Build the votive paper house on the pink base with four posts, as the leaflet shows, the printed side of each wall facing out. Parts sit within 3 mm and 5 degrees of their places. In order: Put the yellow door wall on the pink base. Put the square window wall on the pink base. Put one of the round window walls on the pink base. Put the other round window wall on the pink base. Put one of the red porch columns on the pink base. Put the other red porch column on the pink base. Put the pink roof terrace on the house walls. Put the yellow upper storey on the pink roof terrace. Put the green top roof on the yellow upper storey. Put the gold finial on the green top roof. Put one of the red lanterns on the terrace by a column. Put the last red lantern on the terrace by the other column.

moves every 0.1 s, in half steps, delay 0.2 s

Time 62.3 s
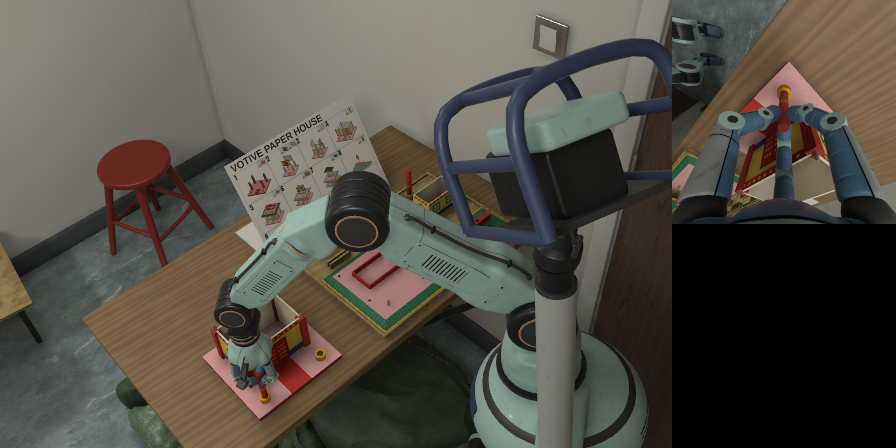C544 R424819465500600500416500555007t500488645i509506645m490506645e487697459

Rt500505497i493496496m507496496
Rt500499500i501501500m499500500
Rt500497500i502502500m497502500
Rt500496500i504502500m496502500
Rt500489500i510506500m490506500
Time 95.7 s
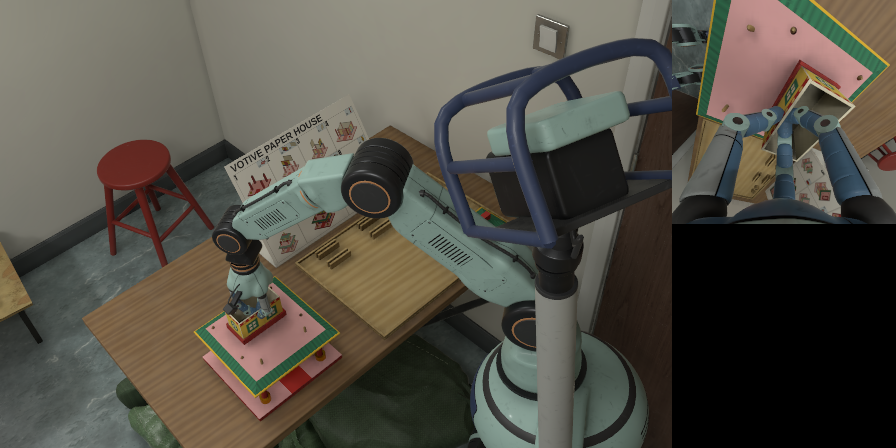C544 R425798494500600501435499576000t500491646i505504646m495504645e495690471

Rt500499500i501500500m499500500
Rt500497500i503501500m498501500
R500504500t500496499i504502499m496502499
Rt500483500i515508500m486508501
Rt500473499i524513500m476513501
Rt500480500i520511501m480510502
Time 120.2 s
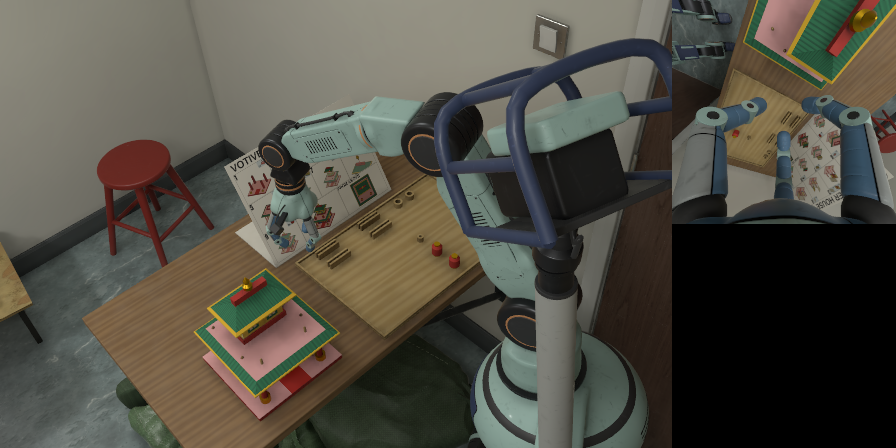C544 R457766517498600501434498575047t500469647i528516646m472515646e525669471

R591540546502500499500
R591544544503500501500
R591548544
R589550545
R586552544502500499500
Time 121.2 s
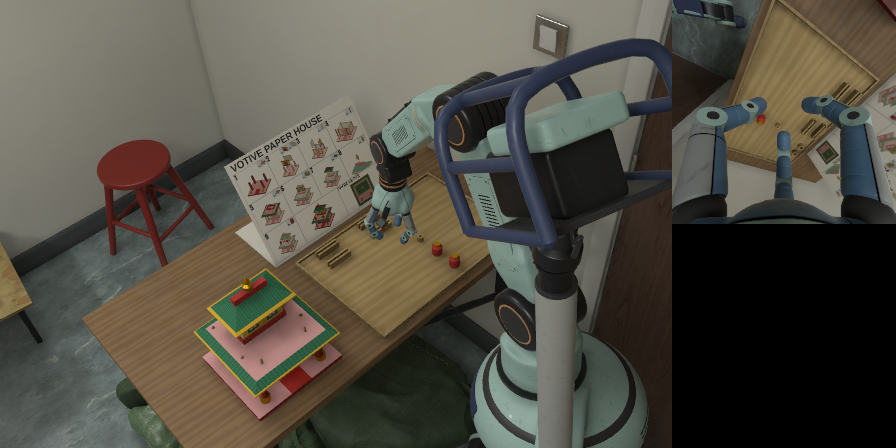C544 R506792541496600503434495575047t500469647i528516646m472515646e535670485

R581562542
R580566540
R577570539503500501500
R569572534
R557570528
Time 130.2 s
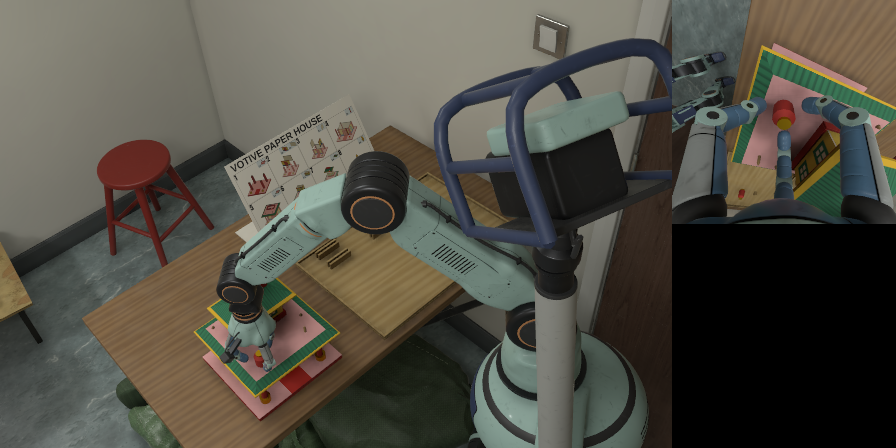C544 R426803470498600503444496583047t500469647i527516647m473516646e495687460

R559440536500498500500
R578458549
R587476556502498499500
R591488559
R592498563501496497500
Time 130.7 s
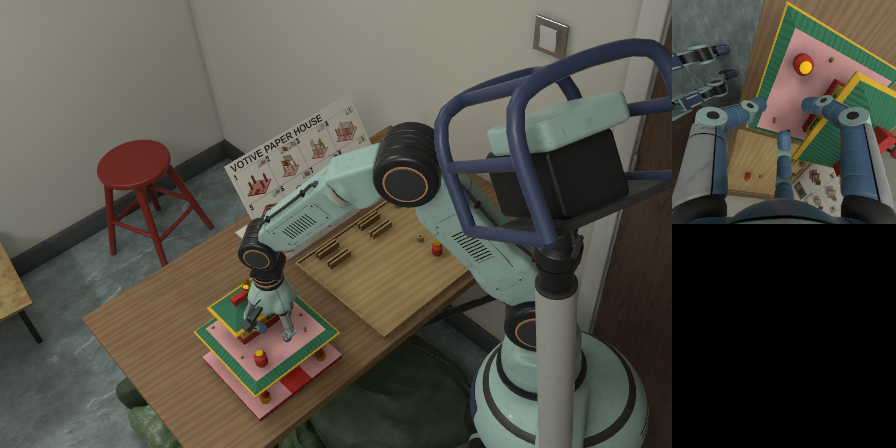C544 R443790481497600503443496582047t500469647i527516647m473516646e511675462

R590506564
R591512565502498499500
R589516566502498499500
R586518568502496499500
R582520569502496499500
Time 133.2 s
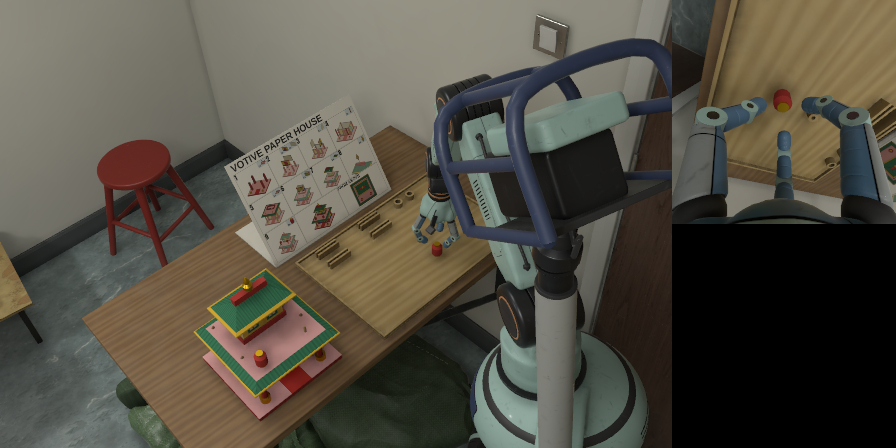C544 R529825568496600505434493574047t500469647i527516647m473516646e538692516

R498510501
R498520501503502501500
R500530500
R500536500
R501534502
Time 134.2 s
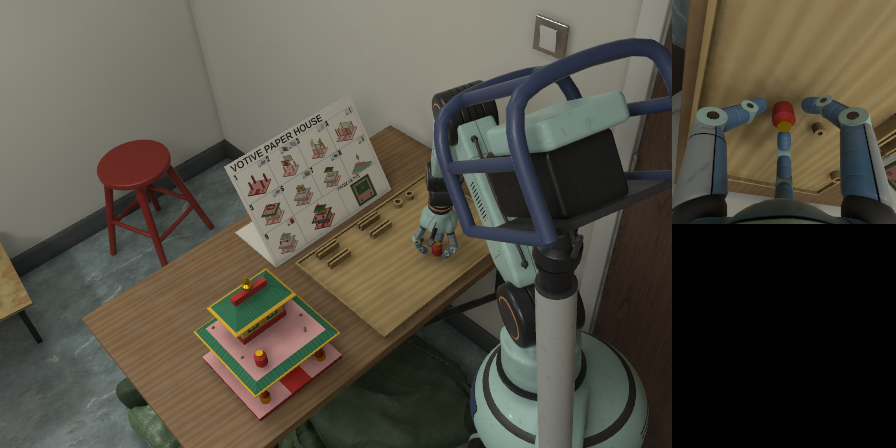C544 R529835569495600506434492575047t500469647i527516647m473516646e537698521

Rt500512499i490494500m509494500
Rt500511500i490494500m509494500
Rt500504500i495497500m504498500
Rm502500500
Rt500508496i489494494m511494495
Rt500517492i479488487m521488488
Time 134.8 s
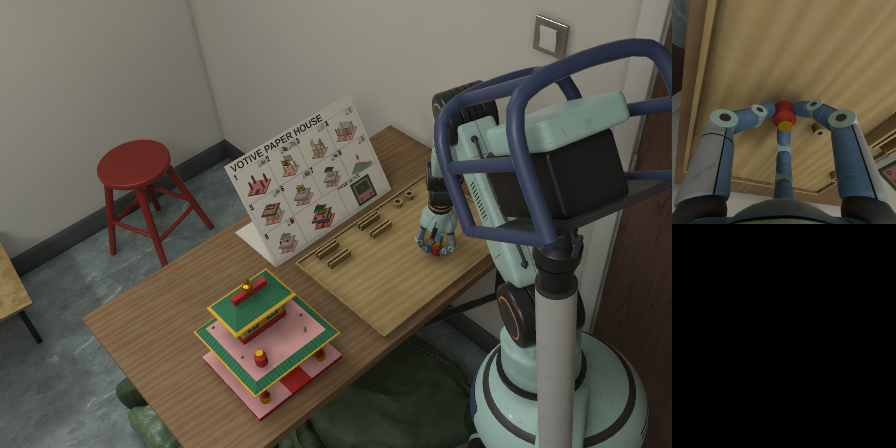C544 R529835569495600506434492575027t500479647i519511647m481511647e537698521

Rt500521489i474485483m526485483
R500498500
R499484498
R496468495i476487485
R481452482500498500500
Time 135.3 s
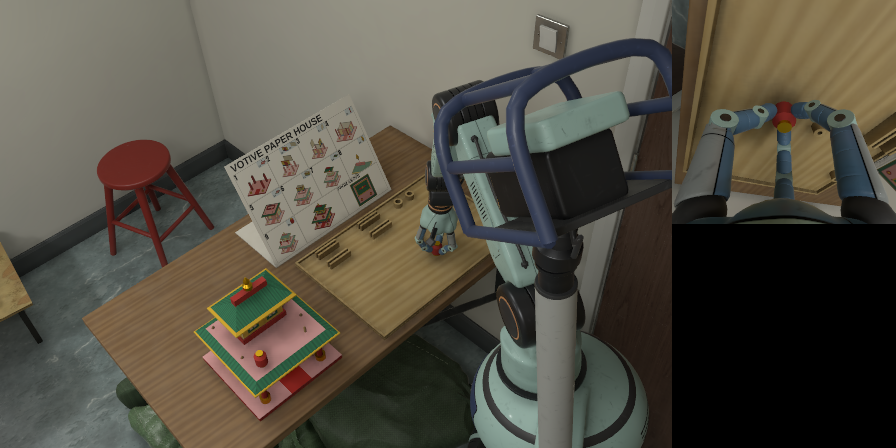C544 R529833569495600506434492575021t500482645i516508645m483510645e537697520

R464438466m524486484
R448436448500498500500
R439442439497496499500
R433448435497496499500
R430454434500496500500
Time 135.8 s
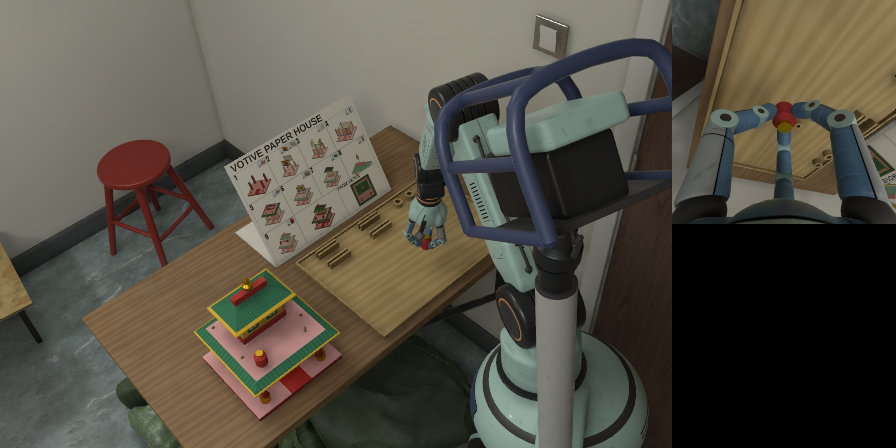C544 R518818558495600506433492574021t500482645i516509645m483510645e533684507

R429458430
R429460430498496501500
R429462430
R429462430498496501500
R428464429498496501500i476488485
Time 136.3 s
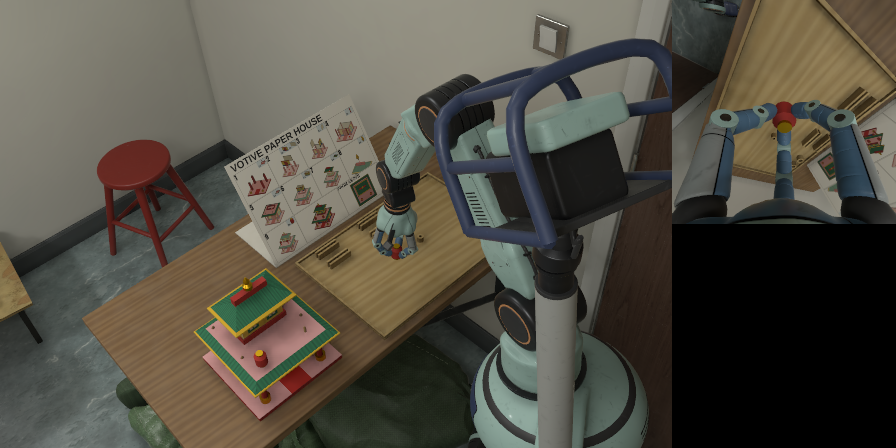C544 R498806539495600506430492571021t500482645i516509645m483510645e527675489

R425468427498496501500
R425472427498496501500
R425474427498496501500
R425476427498496501500
R425476427498496501500
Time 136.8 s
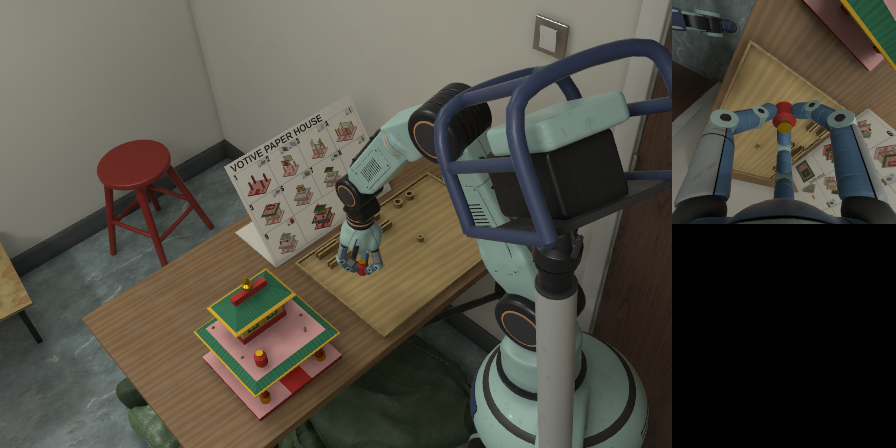C544 R478797519495600506428493569021t500482645i516509645m483510645e524671476

R423478426498496501500
R425482426
R425490426498496501500
R427498431
R441514443
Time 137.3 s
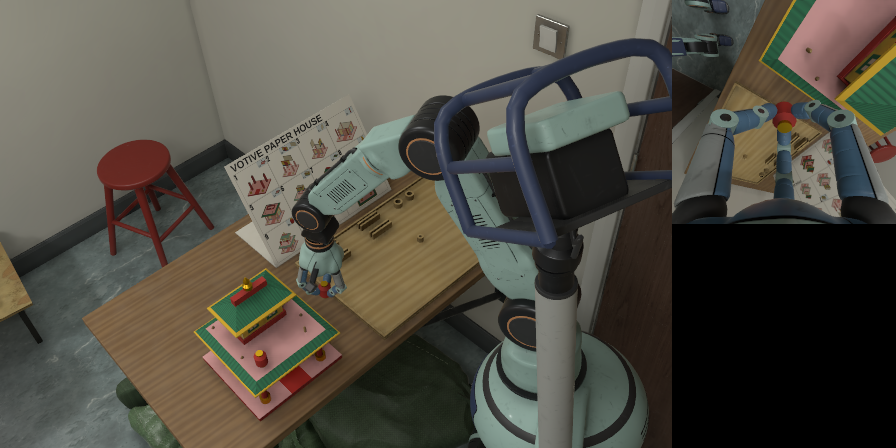C544 R458792499495600505425493566021t500482645i516509645m483510645e518672468

R459528461499498503500
R481536480
R496534495
R500522500
R501506502
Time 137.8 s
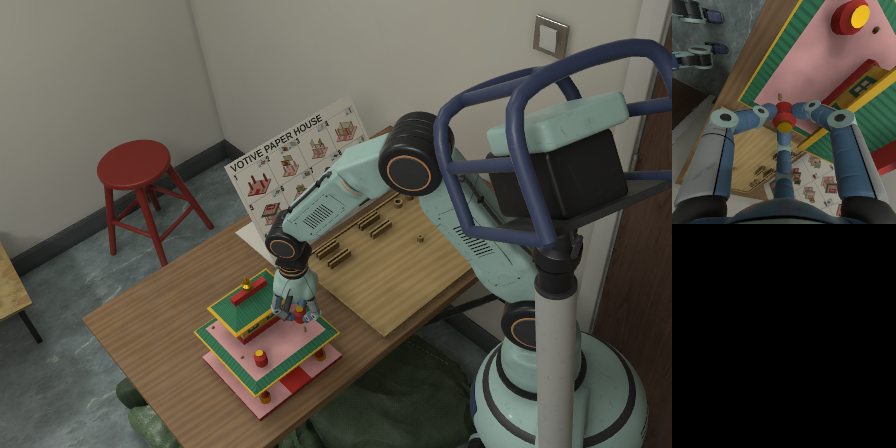C544 R448799490495600505425493565021t500482645i516509645m483510645e510676467

hold
hold
R502502499498500496500i476489486m525485484
R506506498499500494500
R504510498
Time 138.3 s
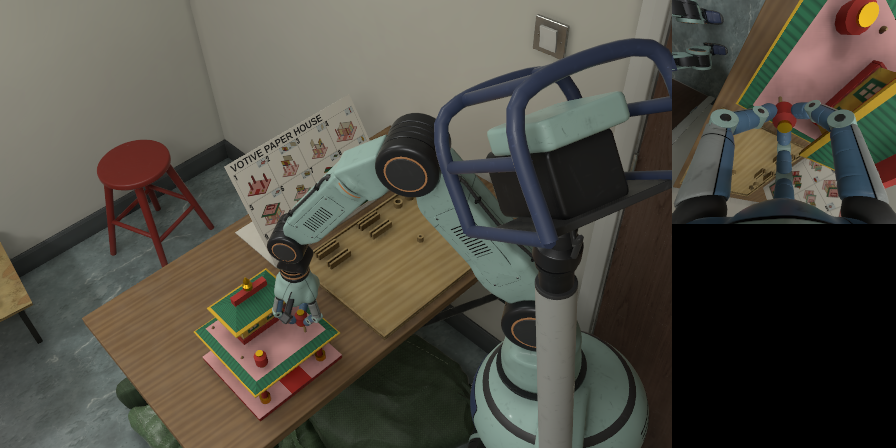C544 R448800490495600504425494565021t500482645i516509645m483510645e509677467

R502512499
R500514500
R500516500
R500516500
R500516500
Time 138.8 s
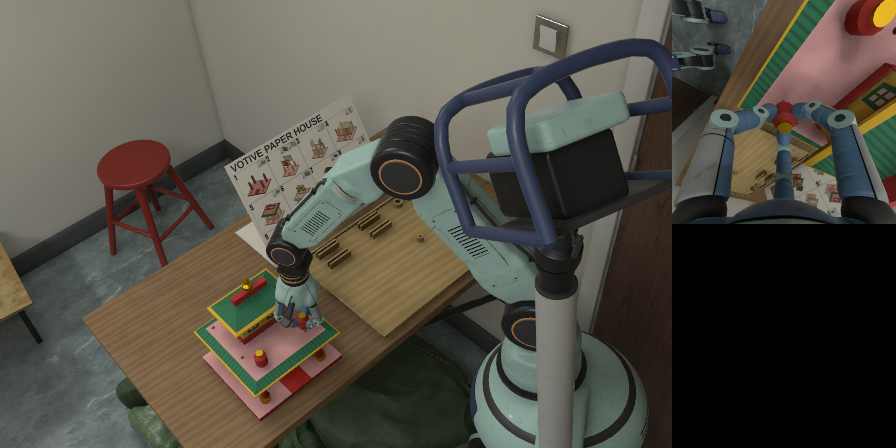C544 R449804490497600504425495565021t500482645i516509645m483510645e507679468

R500516500
R500514500
R500508500
hold
hold
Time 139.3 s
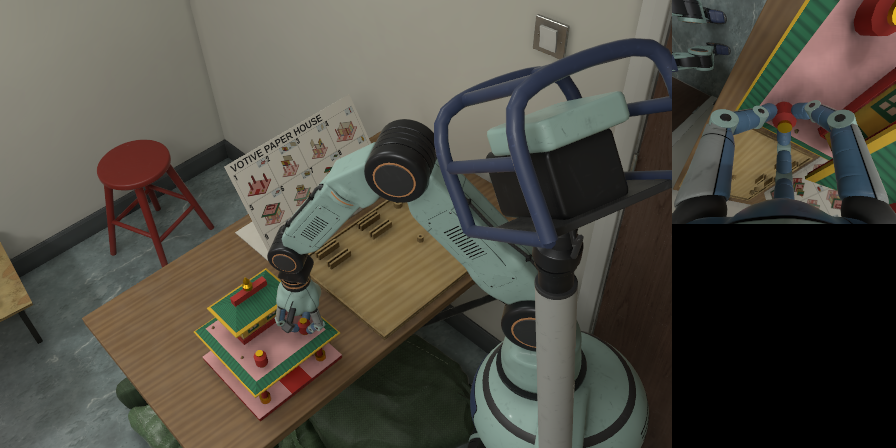C544 R449807490497600505425495565021t500483645i516509645m483510645e505680468

Rt500510495i488494494m513492493
Rt500499500i499500500m501500500
Rt500498500i502501500m498501500
Rt500496500i503502500m497502500
Rt500489500i509505500m491505500
Rt500484501i514508501m486508501
Rt500488501i511507501m490506501
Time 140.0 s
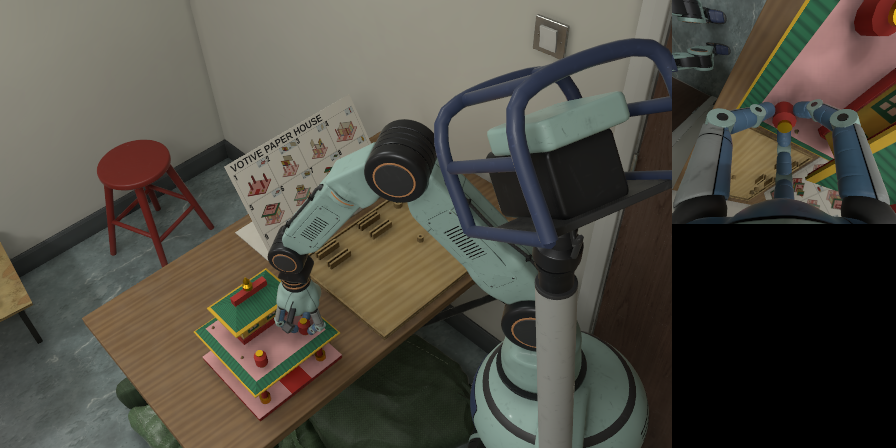C544 R449807490497600504425495565037t500473646i522513646m476514646e505680468

Ri506504501
hold
hold
R500492500
R500480500
R499458492
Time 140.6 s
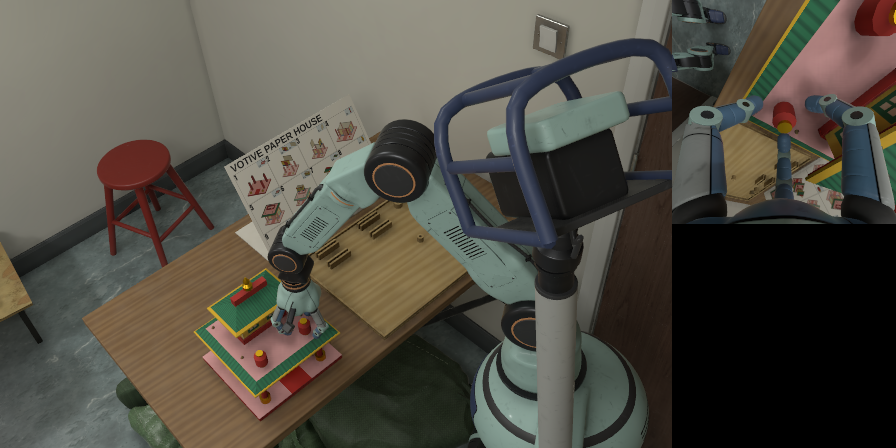C544 R449807490497600504425495565056t500465646i531518647m469518647e505680468

R498436479
R495422463
R491420449
R489420437
R488424431
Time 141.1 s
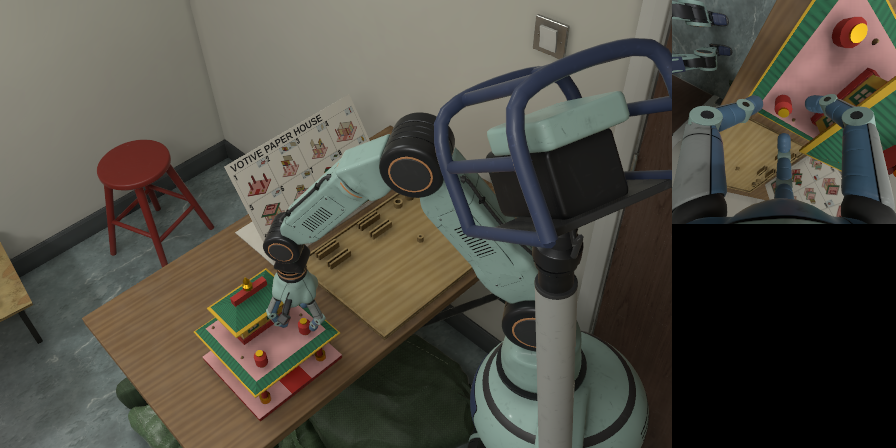C544 R448790483497600505425494565056t500464646i531518647m469518647e514672462

R487430425
R488436420
R488444420501500497500
R489450422
R490462435
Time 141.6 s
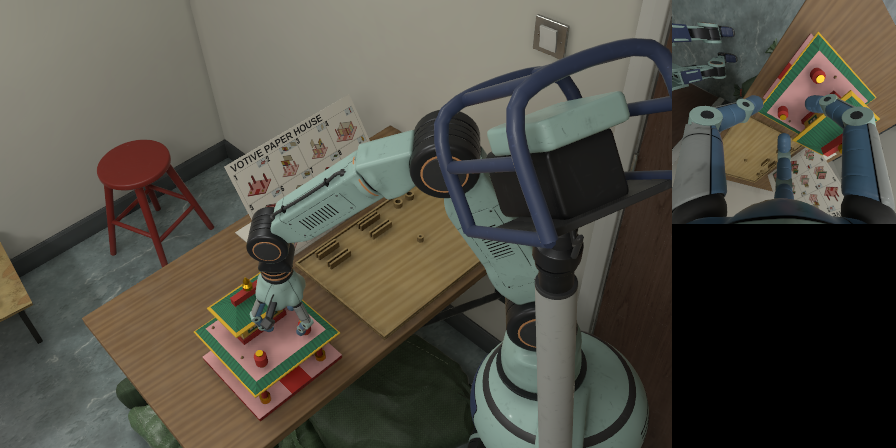C544 R445772464497600505425494565056t500464646i531518647m469518647e522668454

R491474454
R495486474
R498496490
hold
hold
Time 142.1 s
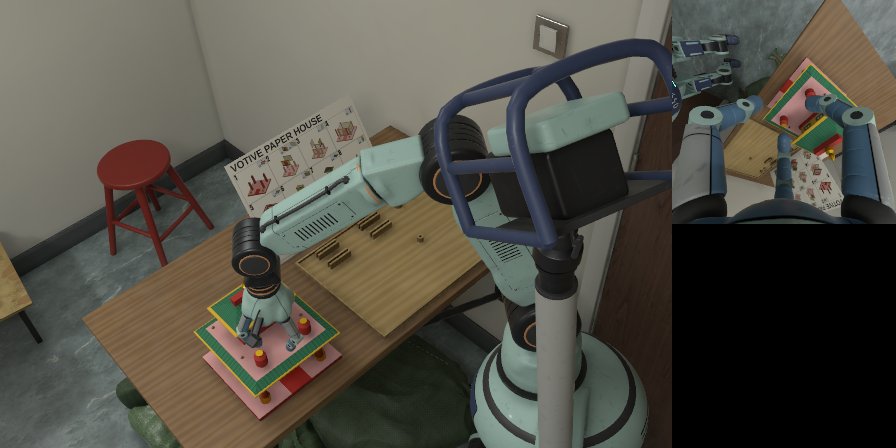C544 R443765451498600506425495565056t500464646i531518647m469518647e523667451

hold
hold
hold
hold
hold
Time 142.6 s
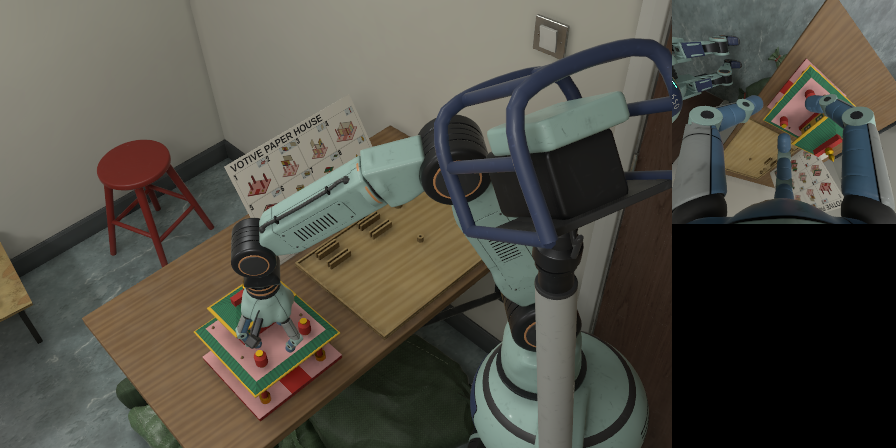C544 R443765451498600505425495565056t500464646i531518647m469518647e523667451

hold
hold
hold
hold
hold
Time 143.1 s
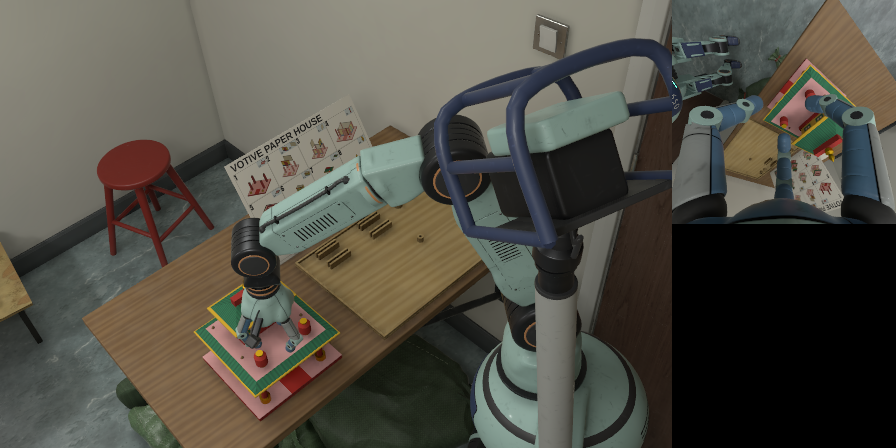C544 R443765451498600505425495565056t500464646i531518647m469518647e523667451

done
